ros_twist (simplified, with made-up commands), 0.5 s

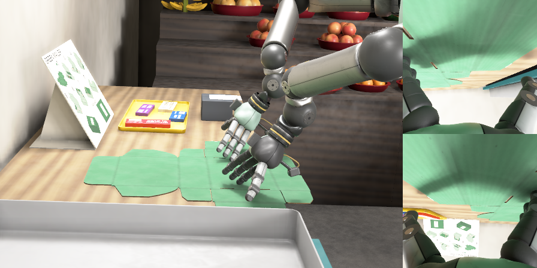R 597 -180 805, 61 -9 -79, 2 99 -10, 126, tips 0 -103 125, 23 103 128, 0 101 129, -23 101 129. L 583 210 806, 59 15 -79, -10 99 11, 126, tips 0 102 125, 23 -103 128, 0 -101 129, -23 -101 129. Base. Camera 712 1537 1309, -3 -96 -27, -100 2 4

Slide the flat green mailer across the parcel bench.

right_twist: {linear: {x: -0.004, y: -0.003, z: 0.000}, angular: {x: 0.00, y: -0.01, z: 0.01}}
right_gripper: {position: 0.126}
right_thumb: {thumb_x: 0.000, thumb_y: 0.000, thumb_z: 0.000}
right_index: {index_x: 0.000, index_y: 0.000, index_z: 0.000}
right_middle: {middle_x: 0.000, middle_y: 0.000, middle_z: 0.000}
right_ring: {ring_x: 0.000, ring_y: 0.000, ring_z: 0.000}
left_twist: {linear: {x: -0.006, y: -0.004, z: 0.000}, angular: {x: 0.00, y: 0.00, z: 0.00}}
left_gripper: {position: 0.126}
left_thumb: {thumb_x: 0.000, thumb_y: 0.000, thumb_z: 0.000}
left_index: {index_x: 0.000, index_y: 0.000, index_z: 0.000}
left_middle: {middle_x: 0.000, middle_y: 0.000, middle_z: 0.000}
left_ring: {ring_x: 0.000, ring_y: 0.000, ring_z: 0.000}
cmd_vel: {linear: {x: 0.000, y: 0.000}, angular: {z: 0.000}}
